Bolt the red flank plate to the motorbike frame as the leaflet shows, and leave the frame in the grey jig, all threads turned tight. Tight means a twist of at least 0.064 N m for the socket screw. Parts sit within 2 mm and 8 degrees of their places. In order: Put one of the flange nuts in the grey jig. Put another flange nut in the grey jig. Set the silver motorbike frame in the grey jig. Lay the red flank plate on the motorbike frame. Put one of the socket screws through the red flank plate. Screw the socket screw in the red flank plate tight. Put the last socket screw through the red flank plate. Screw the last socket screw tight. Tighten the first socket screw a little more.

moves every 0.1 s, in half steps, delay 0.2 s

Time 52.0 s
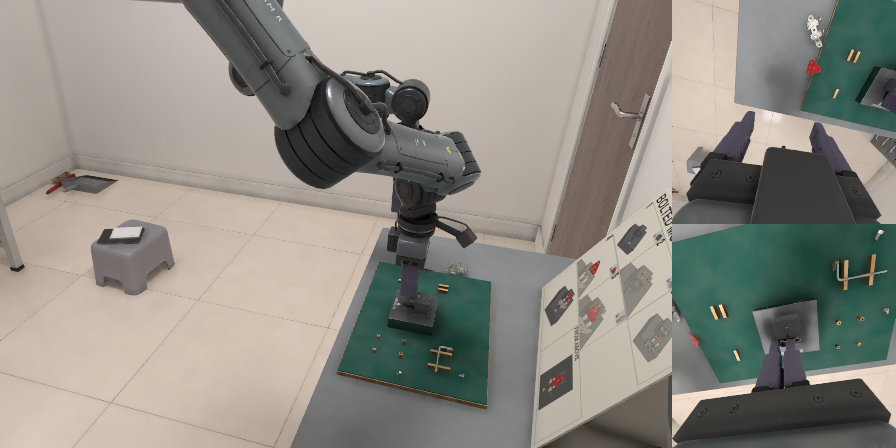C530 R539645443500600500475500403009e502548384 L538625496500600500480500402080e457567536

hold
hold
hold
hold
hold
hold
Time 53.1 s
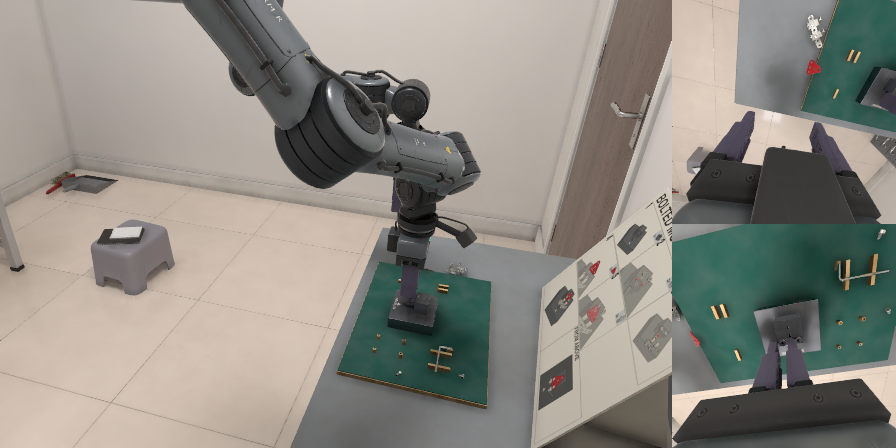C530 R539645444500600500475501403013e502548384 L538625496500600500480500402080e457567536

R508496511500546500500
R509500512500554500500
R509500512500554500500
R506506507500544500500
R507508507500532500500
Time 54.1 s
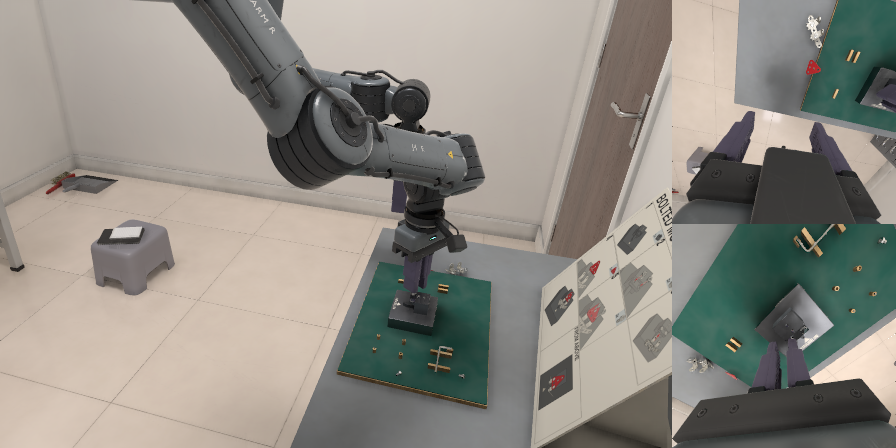C530 R542644447500600500425499434015e499552390 L538625496500600500480500402080e457567536

R495500497500468500500
R498500498500468500500
R498500498500468500500
R498500498500470500500
R498500500500470500500
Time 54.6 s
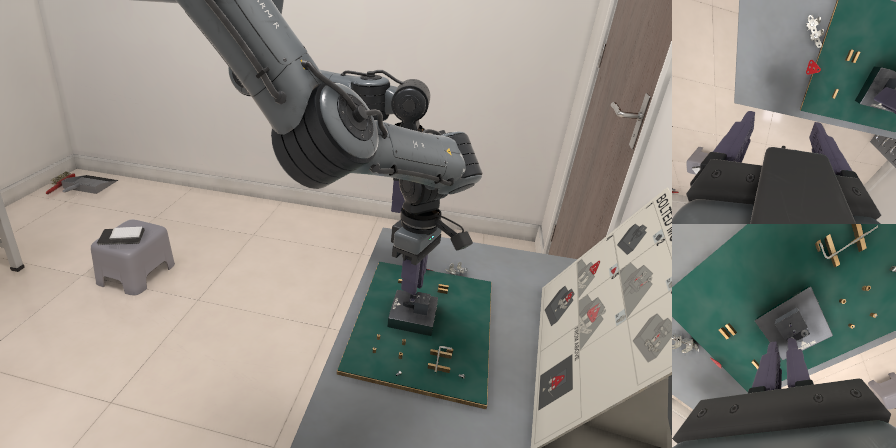C530 R541645447501600500446500416014e501550388 L538625496500600500480500402080e457567536

R496500503500468500500
R495500503500468500500
R492500500500470500500
R493500497500470500500
R495500495500470500500
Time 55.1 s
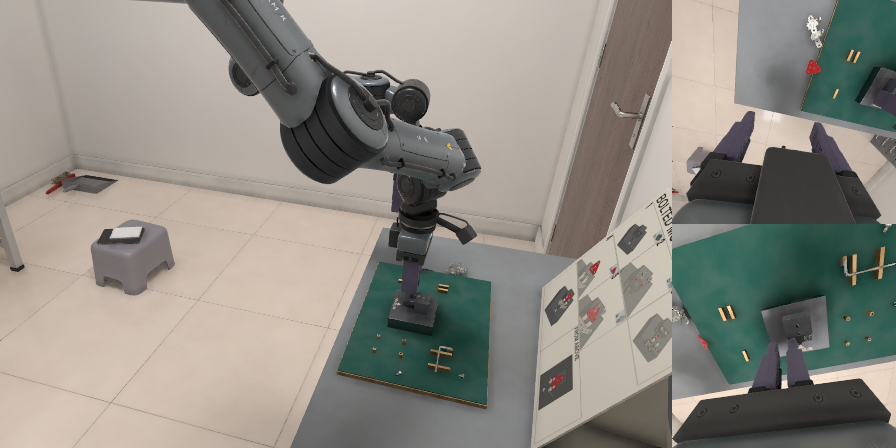C530 R540645447501600500473500404014e503548387 L538625496500600500480500402080e457567536

R496500493500468502500
R497500495500468502500
R499500496500470500500
R498500498500470500500
R497500496500470500500
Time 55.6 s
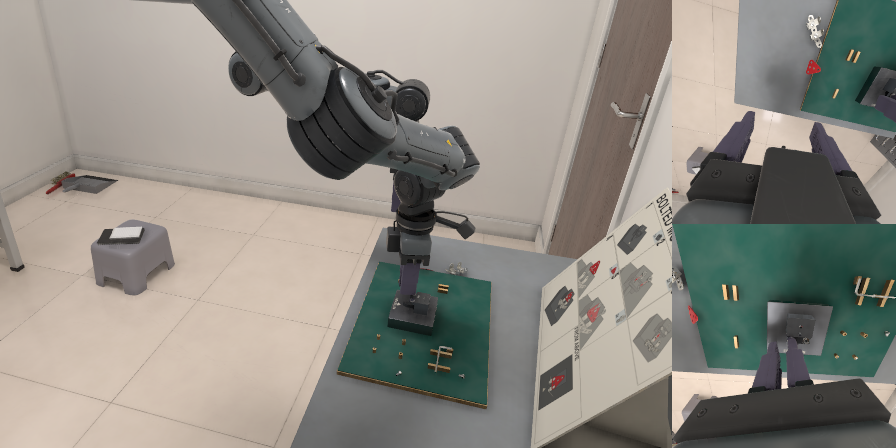C530 R538645446500600500503500400014e505546385 L538625496500600500480500402080e457567536

R499498496500470500500
R497500496500476500500
R500500502500508500500
R503500505500544500500
R506500507500556500500
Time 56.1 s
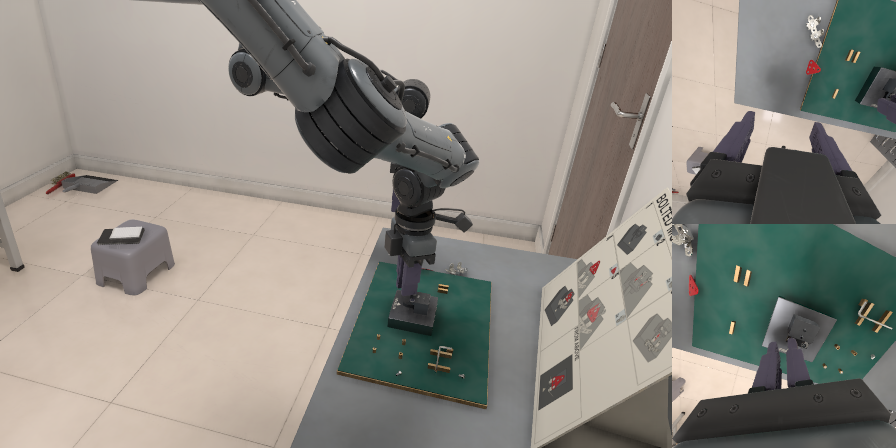C530 R538645445500600500530500405014e507544384 L538625496500600500480500402080e457567536

R505502505500552500500
R505502503500532500500
R500504502
R500502500
hold
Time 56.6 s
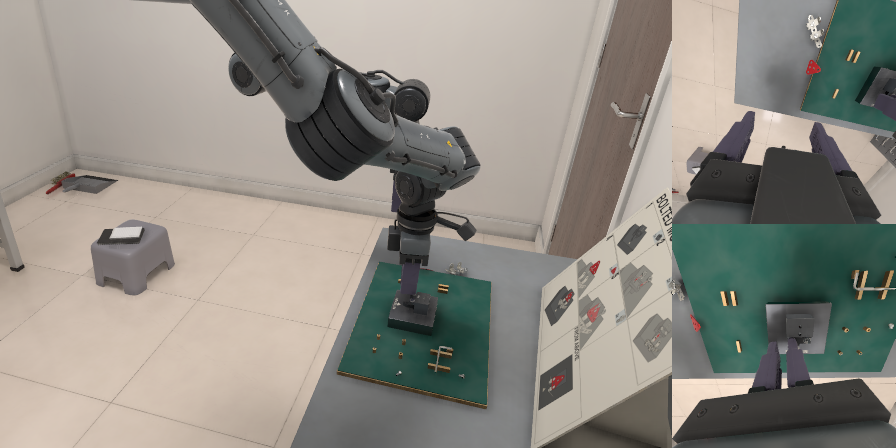C530 R539645446500600500490500400014e504547386 L538625496500600500480500402080e457567536

R500502500500500500500
hold
R500500498500502500500 L502502500500494500476
R498488488500514500500 L512510498500468500500
R494476479500528500500 L524518495500440500500
R491480465500548500500 L531522494500426500500
R487488456500566500500 L532522495500424500500
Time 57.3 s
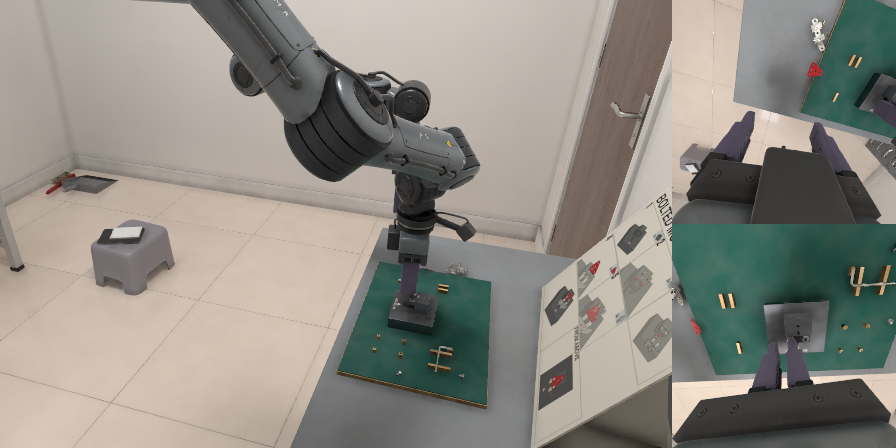C530 R539643445500600500482500402014e503547383 L540626496500600500497500400076e460568534

R484492452500572500500 L530522496500426500500
R486492452500574500500 L530522496500426500500
R486492450500574500500 L530522496500424500500
R486492450500574500500 L530522496502426500500
R486492450500572500500 L530524496502426500500
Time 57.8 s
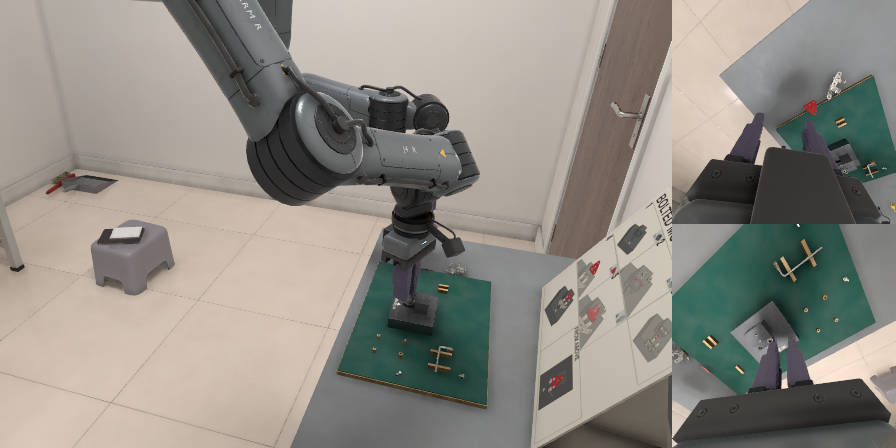C530 R535640434500600500432500427014e495550374 L548632495500600500558500419056e467569528

R487492456500568500500 L528522496500430500500
R492496473500542500500 L516512497500458500500e510500481
R498500490 Le495502513
L501500506e488502523
L500500502500500500500e487500517
